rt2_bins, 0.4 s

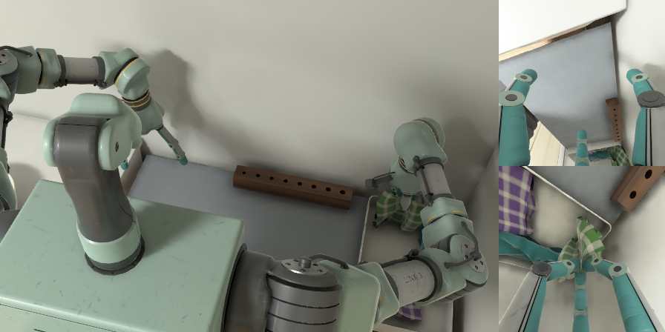R 587 -391 131, 20 -7 -98, 98 1 20, 1, tips 0 -10 144, 6 4 142, -8 2 142. L 563 194 160, 1 -14 -99, 98 21 -2, 142, tips 0 81 147, 70 -40 146, -70 -40 147. Camera -302 -239 1205, 63 15 -76, 24 -97 0

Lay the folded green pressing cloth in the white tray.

0 112 128 113 129 133 128 230 128 128 128 128 128 128 128 128 128 128 128 128 128 128 128 0 128 128 128 128 128 128 128 128 128
